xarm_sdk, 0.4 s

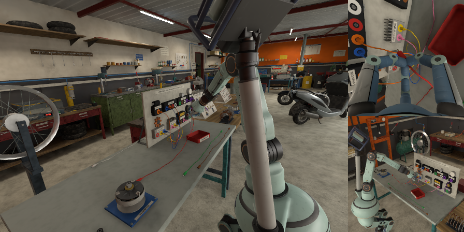R 493 -235 1004, 72 -4 -69, -66 23 -71, 1, tips 0 -7 130, 8 3 133, -9 3 133. Base. Camera -164 689 1333, 63 -72 -28, -76 -65 -5
arm.set_servo_cartesian([493.0, -234.5, 1003.6, -134.0, 7.7, -100.8])
arm.set_gripper_position(6)
arm.move_thumb(0.0, -6.9, 130.4)
arm.move_index(8.4, 3.4, 132.7)
arm.move_middle(-9.1, 2.9, 132.7)
base.move(0.0, 0.0, 0.0)

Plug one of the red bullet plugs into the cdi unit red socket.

arm.set_servo_cartesian([561.5, -257.9, 1043.1, -131.8, 1.9, -85.5])
arm.set_gripper_position(0)
arm.move_thumb(0.0, -2.0, 127.2)
arm.move_index(-3.0, -1.6, 124.3)
arm.move_middle(2.9, -2.1, 123.6)
base.move(0.2, 0.0, 0.0)
